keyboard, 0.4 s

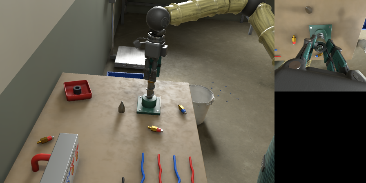R 98 588 1029, 0 100 -1, 36 1 93, 32. Camera 751, 4 55 83, 100 -7 0

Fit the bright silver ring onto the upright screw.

> d1 f1 s1 z15
